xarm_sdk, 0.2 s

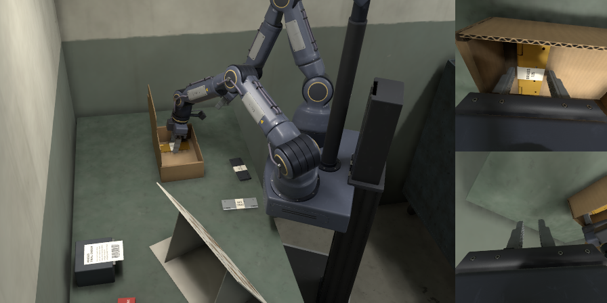R 441 -278 129, 53 -11 -84, 20 98 0, 26. L 575 -93 21, 18 10 -98, -50 86 0, 59. Base. Camera -34 1416 1307, 19 -75 -63, -96 -28 4
right.set_servo_cartesian([441.2, -278.3, 128.7, 179.7, 32.9, 168.2])
right.set_gripper_position(200)
left.set_servo_cartesian([575.2, -93.0, 20.8, -179.9, 11.9, -149.7])
left.set_gripper_position(455)
base.move(0.0, 0.0, 0.0)

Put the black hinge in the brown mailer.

right.set_servo_cartesian([441.2, -278.2, 128.8, 179.7, 32.9, 168.2])
left.set_servo_cartesian([574.4, -93.7, 51.5, -179.8, 12.0, -149.7])
